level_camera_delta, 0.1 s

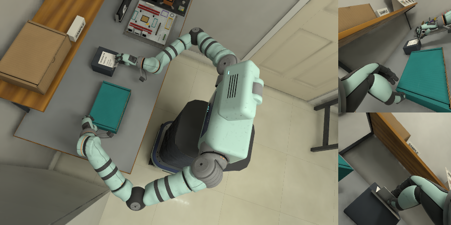R -81 1045 594, -68 71 19, -68 -71 20, 0, tips 13 34 104, 18 41 105, 5 42 105. L -156 996 236, 18 96 21, 58 7 -81, 30, tips 13 -18 104, 18 -60 105, 4 -61 105. Base. Camera 1961, 18 94 29, 98 -19 0

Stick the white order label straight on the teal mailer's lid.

R500500500t505533479i497477486m500489493 L500500500500500500501t500500500i500500500m500500500 B500500500
